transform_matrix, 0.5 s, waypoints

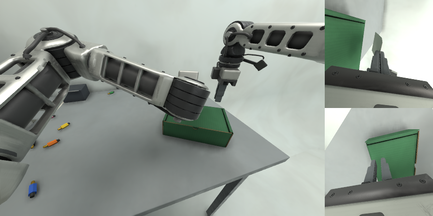R 557 -66 143, 2 0 -100, -100 -6 -2, 12. L 486 58 184, 93 9 -35, 35 3 94, 0. Base. Head 18 34. Camera 125 27 347, 79 26 -55, 31 -95 0
right matrix: 0.060 -0.998 0.018 0.557 -0.998 -0.060 -0.001 -0.066 0.002 -0.018 -1.000 0.143; gripper: 0.012
left matrix: -0.099 0.351 0.931 0.486 0.995 0.029 0.095 0.058 0.006 0.936 -0.352 0.184; gripper: 0.000
base: 0.000 0.000 0.000
head: 0.313 0.588

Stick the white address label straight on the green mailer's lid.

right matrix: 0.060 -0.998 0.018 0.557 -0.998 -0.060 0.000 -0.066 0.001 -0.018 -1.000 0.143
left matrix: -0.055 0.340 0.939 0.492 0.998 0.013 0.054 0.007 0.006 0.940 -0.340 0.169
